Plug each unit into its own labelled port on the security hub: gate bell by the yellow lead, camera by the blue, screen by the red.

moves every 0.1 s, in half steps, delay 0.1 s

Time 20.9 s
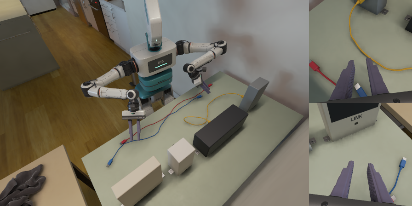C548 R455711364498574433400501504031e387665431 L588724473562578494491499400027e609660519

R400526463499516502500 L447518508501478503500e455464444
R400530463500516500500 L451520509501478503500e457474450
R404538463500518500500 L457522507501480503500e461482457
R410546462499518502500 L465524506499484502500e464484464
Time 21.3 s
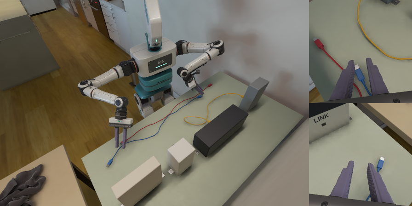C548 R433717355489574434401501517031e377670439 L576728475562579504507500400027e599653506

R423556468500518500500 L476524503500486500500e471488471
R440560475500514500500 L485524504502488501500e480494480
R462558482499510502500 L492524504501490503500e486496488
R482548488499508502500 L498520503499492502500e490496493
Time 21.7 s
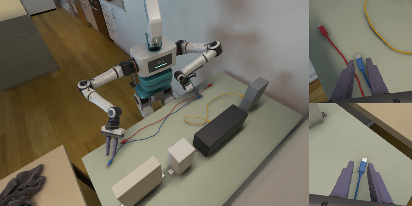C548 R417730349481574436404500528031e375672442 L572733476561579511518500402027e593650499

R494530494 L500514500e493496496
R498514499500502500500
R500502500 L500502500
hold
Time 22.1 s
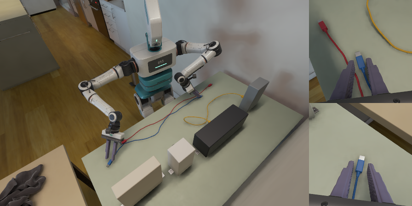C548 R416735348479574436405500531031e376673441 L572735476560579512520500402027e591649498

hold
hold
L500500500500498500500
R502498501
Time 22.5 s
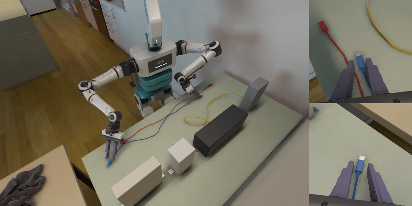C548 R416735348479574436405500531031e376673441 L572736476560579512520500402027e591649498

hold
hold
hold
R498508492 L508506503
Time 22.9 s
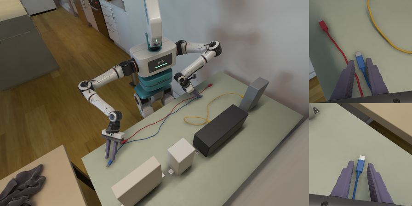C548 R416735348479574436405500531031e376672441 L572736476560579513521500402027e591649498

R496516485 L516514505
R496522485 L516520505
R497520491 L512520503
R497516493 L508518503
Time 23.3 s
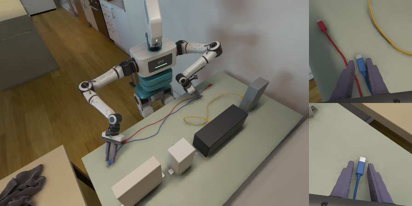C548 R415739345479574436405500531031e377673440 L574739477560579513521500402027e593651499

R499512497 L503512502
R500508500 L502506501
L500502500
hold
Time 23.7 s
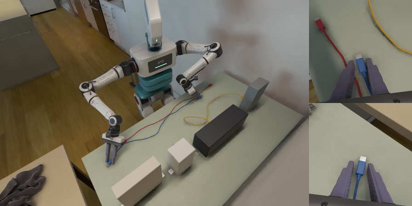C548 R415741345479574436405500531031e378673439 L575741477560579513521500402027e593652499

hold
R500500500500500500469 L500500500500500500473
hold
hold
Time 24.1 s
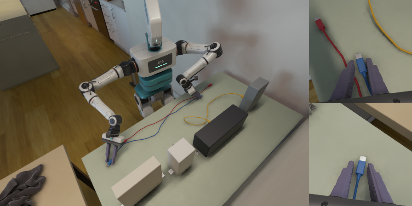C548 R415741345479574436405500531031e378673439 L575741477560579513521500402027e593652499

hold
hold
hold
hold
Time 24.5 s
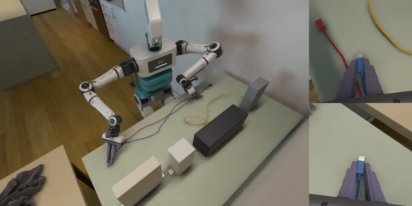C548 R415741345479574436405500531016e378673439 L575741477560579513521500402016e593652499

hold
R503486502500498500500 L501488498500504500500
R508462506500492500500 L501466498500510500500
R522440507500484500500 L506450492500518500500
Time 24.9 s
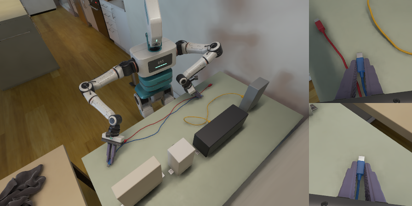C548 R416739345480574436405500530016e377673439 L575739477560579511519500402016e594652500

R541428510500478500500 L510444481500524500500
R564426511500474500500 L519450467500530500500
R583434509500474500500 L528458454500532500500
R594446510500472500500 L533468447500534500500
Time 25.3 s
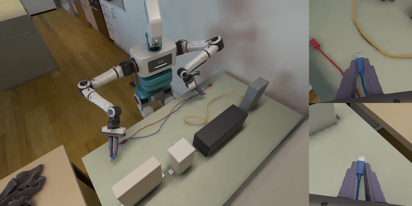C548 R426724347491574433401500513016e375672442 L578728472561579500499500400016e596645506

R603454511501472498500 L532476444500534500500e513484530
R605462515501472498500 L529482445499534497500
R607468520500470500500e530482472 L527486448498534499500
R608474526500468500500e528480475 L524488453500536500500
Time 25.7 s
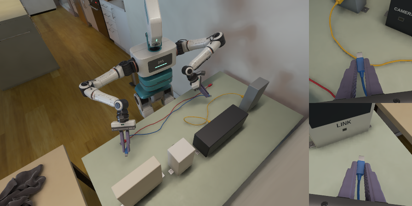C548 R448714350505574433400500492016e381669436 L585723460560579484474500403016e599642512

R608480533500468500500 L521490457500536500500
R606488536501468498500 L519492460498534499500
R606496539501466498500 L515494462498534499500
R606508536498466499500 L515498462500534500500
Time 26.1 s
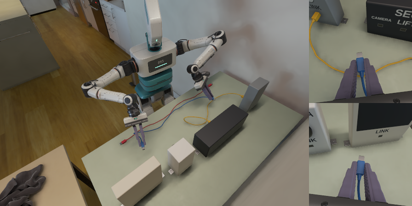C548 R472710357521574437405500468016e388665430 L590721450554579469450500413016e604642520

R604522531498468499500e545494472 L518504462500534500500
R599540520501472498500e548496472 L523514455499534502500
R589556506501476498500 L529524445499532502500
R578564494500480500500 L533530443500528500500
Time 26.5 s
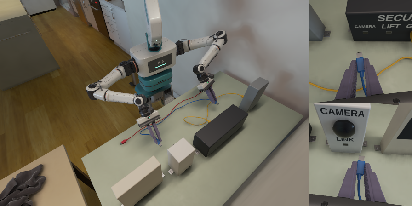C548 R494716363535574443415500448016e397664424 L594723441544579457430500429016e608645526

R565562485500486500500 L534530446500522500500e505518496
R549546480500490500500 L530522455498514499500
R534522474 L523512465
R520506477 L515504477
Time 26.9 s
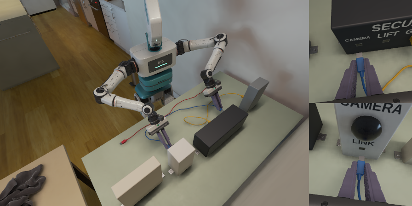C548 R507728359540574447421500439016e408668419 L601728430538579451421500439016e609650526

L507500490
hold
hold
hold
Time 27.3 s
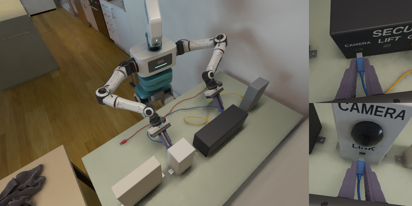C548 R509728357541574447421500439016e411669418 L602729428538579451420500439016e609651524

hold
R498502499
hold
hold
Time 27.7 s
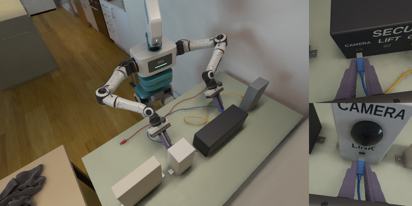C548 R509728357541574447420500439016e411669418 L602729428538579451421500439016e609651524

hold
R503500495 L503500495
R507500490 L505500489
R508500491 L505502489
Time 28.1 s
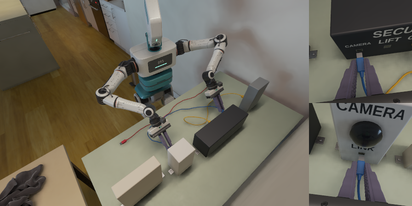C548 R509728356540574447420500439016e412669418 L603728427538579451421500439016e609651524

R507500493 L506500492
R508498491 L507500493
R509500489 L508500488
R513500484498502499500 L511500483498500499500
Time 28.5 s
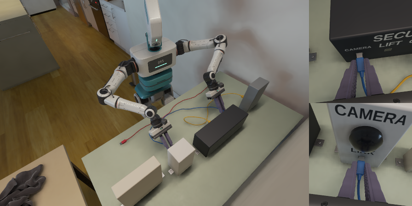C548 R511728355540574447420500439016e414669417 L604729425538579451421500439016e609651523

R516500479497502498500 L516500479
R516500479495500497500 L519500474497500498500
R515500477 L519500474495500497500
R512498482
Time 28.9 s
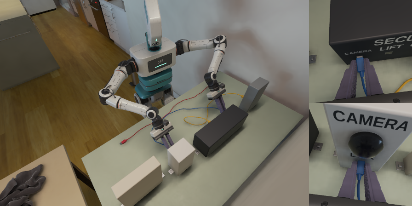C548 R513728352540573446420500440016e417669416 L605729424538579452421500439016e608652521

L518500476
hold
hold
R506500492499500497500 L506500492497500498500
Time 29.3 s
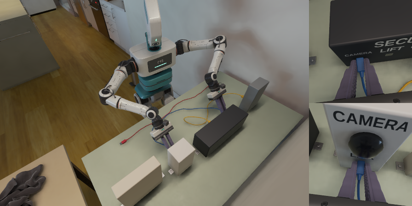C548 R513728352540574446420500440016e417669416 L606729423538579451421500439016e608652521

R498500499500500500500 L501500498498500499500
R497500501 L500500500500500500500
L500500500
hold
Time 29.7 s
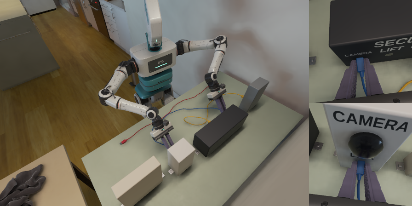C548 R513728352540574446420500439016e416669416 L606729423538579451421501439016e608652521

hold
R500500500500500500515 L500500500500500500515
hold
hold
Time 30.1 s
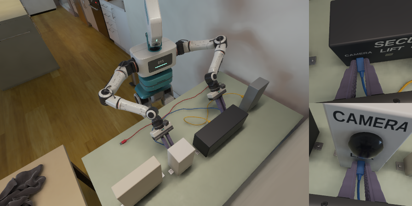C548 R513728352541574446420500439016e416669416 L606729423538579451421501439016e608652521

hold
hold
hold
R494490506500502500500 L497490508500498500500e498488506
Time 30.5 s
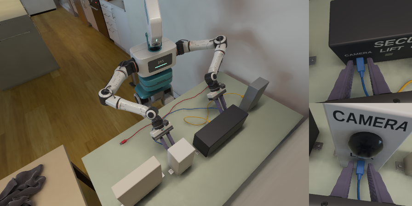C548 R513728353541574446420500439031e416669416 L606729423538579451421500439031e608652522

R482470517500504500500e481480507 L490470522500496500500e497476512
R465456525500512500500 L485458541500488500500
R447458532500524500500 L483458558500476500500
R437470533500532500500 L485468569500468500500
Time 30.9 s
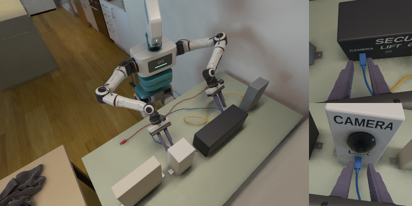C548 R507722357537574443416500445031e412666418 L603722430541579454425500434031e608648524

R434482528502536501500 L490480573500464500500
R431492524502538501500 L496492574500462500500
R431498521502540501500 L500498577501460498500e494484501
R427504519502540501500 L500502577501460498500e494484501
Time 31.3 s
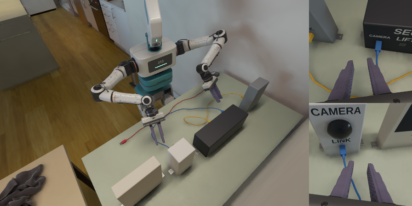C548 R492718363520574436405500470031e405665420 L602718446552578466445500416031e608645528

R425506520502538501500 L501504575500462500500e498492503
R424508521500538500500 L501508578502462501500e501498506
R425508522500538500500 L502510580502462501500e500496507
R425510522502538501500 L499510581503462499500e501500506
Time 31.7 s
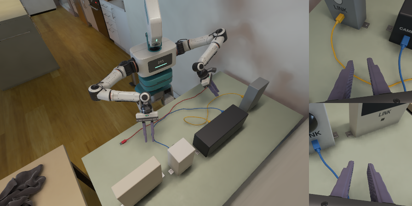C548 R476719367502574433400501498031e401665422 L602719462559578482471499404031e608643529

R425510522502538501500 L498510580501462498500e504502505
R424512524502538501500 L498512580500462500500e504504508
R427514526502538501500 L496514582502462501500
R426516528502538501500 L496516579503462499500
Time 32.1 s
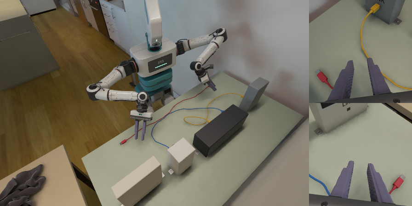C548 R459722373483575436404501526031e397666424 L601722480562578499499499400031e608643531

R429518527502538501500 L494518578501462498500
R432522527500538500500 L494520575500462500500
R436524527499538502500e489504505 L493526572502462501500
R441530524501536503500 L494532563502464501500
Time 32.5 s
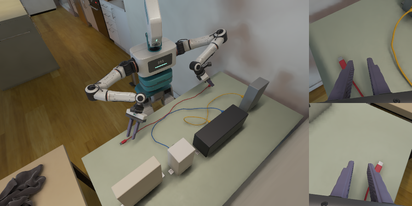C548 R444726379466575443415501553031e394668426 L600726497560578517528499404031e610646533

R450534517502532501500 L497534551501468498500e508516503
R465534510502526501500 L502534537501474498500e506516499
R478532505500520500500 L503532524500482500500e504514501
R490524501500512500500 L504524512500488500500
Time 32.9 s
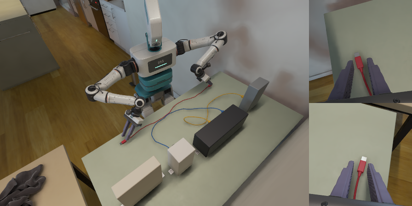C548 R435733382453575453429500570031e393670426 L600733507555578530548500412031e612650534

R496510499
R498502499 L500502500
hold
hold
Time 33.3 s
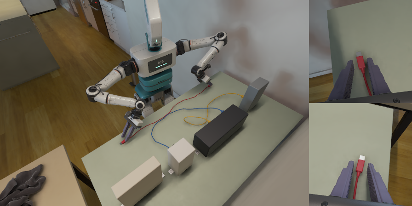C548 R434735382452575454431500573031e394671426 L600735508554578532551500414031e612651534

hold
hold
R502500501
hold
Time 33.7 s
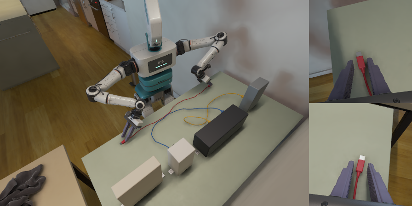C548 R434735382452575454431500573031e394671426 L600736508554578532551500414031e612651534

hold
hold
R494508494 L507506504
R489514488 L512514510
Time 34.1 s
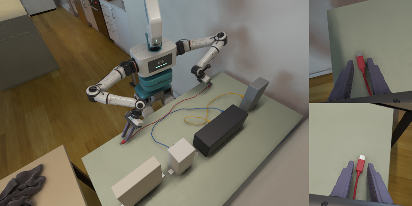C548 R434736382452575454431500573031e394671426 L600736508554578532551500414031e612651534

R488520490 L512520510
R491520492 L510522507500498500500
R494516494 L507518504
R498512499 L503512502
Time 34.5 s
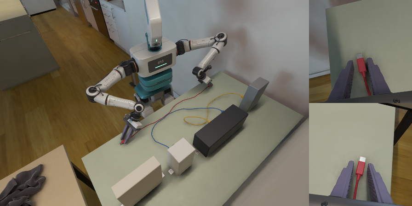C548 R431740379452575455431500573031e393672426 L603740510554578533552500414031e613654536

hold
R502502501
hold
hold
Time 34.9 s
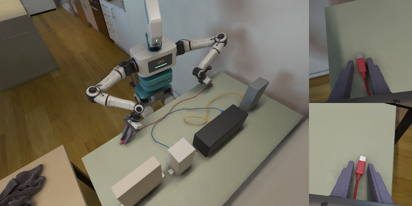C548 R432741380452575454431500573031e393672426 L603741510554578532552500414031e614655536

R500500500500500500469 L500500500500500500469
hold
hold
hold
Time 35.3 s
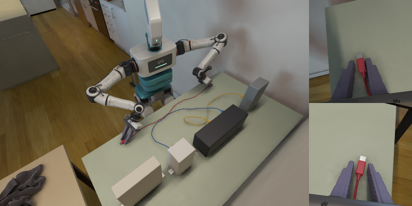C548 R432741380452575454431500573031e393672426 L603741510554578532552500414016e614655536

hold
hold
R500496500 L498496499500502500500
R499482497500492500500 L494476494500508500500
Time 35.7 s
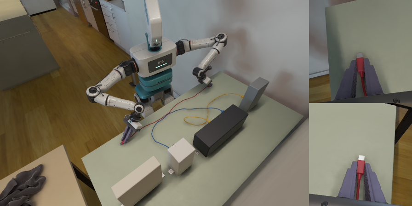C548 R432741380452575454431500573016e393672426 L603741510554578532552500414016e614655536

R502466494500484500500 L489454483500516500500
R502458487500478500500 L480440465500524500500
R505456477500474500500 L470438444500530500500
R510460466500472500500 L466444425501534498500e471456450
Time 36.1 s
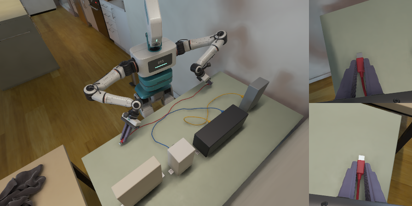C548 R432733378458575449422500563016e389671429 L600731505558578524539499408016e612650536

R518466459500470500500 L463452411500534500500e465458441
R520474451498468499500 L460462404500532500500
R523480448498466499500 L460470401500532500500
R523486448500466500500 L458476400500532500500
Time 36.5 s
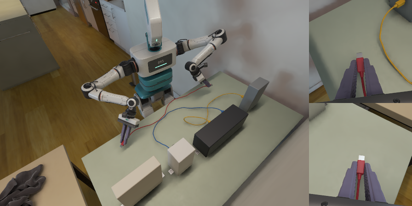C548 R436727368471575440410500543016e385669432 L591721485563577510515500401016e605642524

R524488449500468500500 L457478402499532502500
R523488451498468499500 L454482403497532501500
R522490452498466499500 L452484401497532501500e457486452
R520492456500466500500 L447486403500534500500
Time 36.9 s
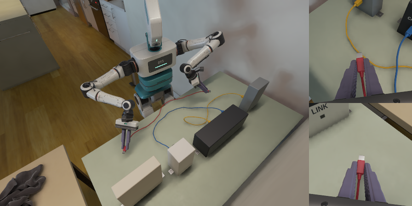C548 R441724357487575435402500520016e383669434 L581716464563578495491500400016e597639511

R519494457500468500500 L444486403500534500500
R516494458498468499500 L443490405497534501500
R514496461500468500500 L442494406497534501500
R512496464500468500500 L439496407499534502500
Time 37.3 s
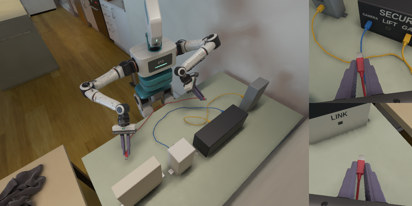C548 R445723348503575434400500495016e381670435 L569714443560578479467500406016e587638501

R513496466500466500500 L440498405500534500500
R513498466500466500500e502492501 L440504405498534499500
R514500464500468500500 L443510405497534501500
R518502462498468499500 L449518404499532502500
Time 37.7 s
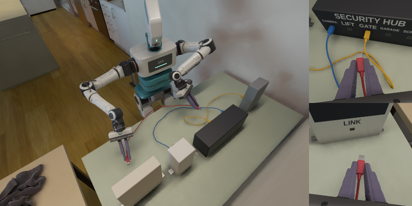C548 R447722340519575437404500471016e381669436 L556714422553578465444501417016e578641492

R519510460500466500500 L456526404499532502500
R525516452500468500500 L465540405497530501500e469536470
R529520445498470499500 L476550410497526501500e471542471
R533522447498476499500 L488550420499522502500e476544475
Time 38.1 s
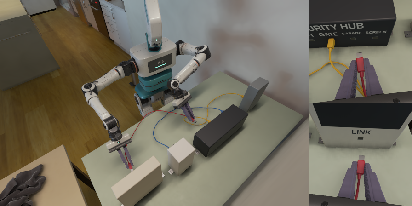C548 R452725330534575444414500449016e386669431 L546721401543578455427501431016e570648484

R529522452499482502500 L498542431499518502500
R525514462499490502500 L511526447498510499500
R520506473 L519512464
R512500486 L515504484
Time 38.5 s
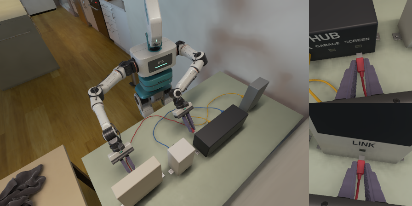C548 R458728320540575448420500439016e397671423 L547728388539578450420501439016e565656480

L508502496
hold
hold
hold
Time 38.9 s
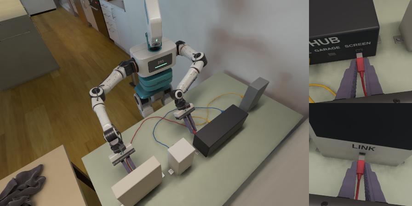C548 R459728319540575447420500440016e400671422 L548728386539577450420500439016e564658479

hold
R502500497 L502500497500502500500
R503500492 L506500492500504500500
R504500493 L507500490
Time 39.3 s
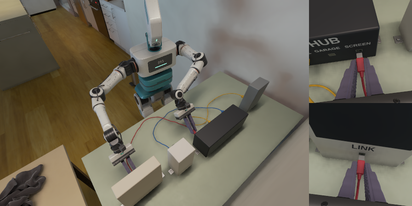C548 R460728319540575447420500440016e400671422 L548728386538577450420501440016e565658479

R507500493 L506500492
R508500491 L506500492
R509500489 L508500491
R510500485498500499500 L512500486498500499500
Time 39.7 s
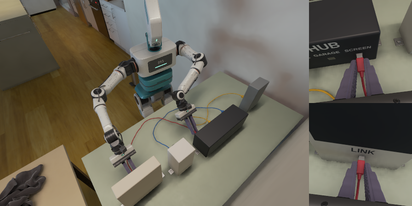C548 R461728317540575447420500440016e403672421 L550729384538578449419500441016e564658479

R516500479497500498500 L516500479
R517500478 L518500476497500498500
R518500476495500497500 L518500476495500497500
R518500476 L518500476
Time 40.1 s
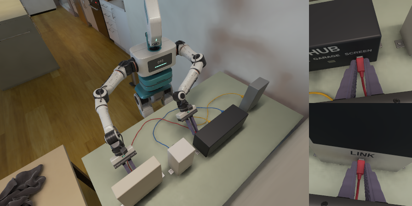C548 R462728315540575448420500439016e406672419 L551729382538578450420501441016e563660479

hold
hold
R506500492497500498500 L506500492498502499500
R498500499498500499500 L500500500
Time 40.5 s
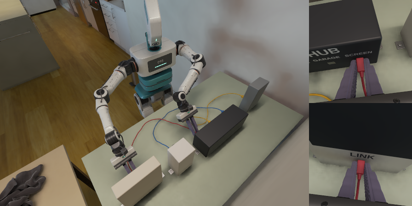C548 R462728315540575448420500439016e408673419 L551729382538578450420501440016e563660478

R499500502500500500500 L499500502500500500500
hold
L502500501500500500500
hold
